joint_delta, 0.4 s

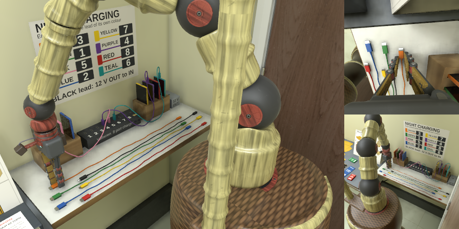R joints -29 30 34 88 0 28 119, 528 272 20, 0 0 -100, 100 -2 0, 16. Torso joints 260. Base. Camera -239 533 695, 60 -62 -51, -72 -70 0

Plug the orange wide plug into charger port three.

R504489489518501503495497 B500500500
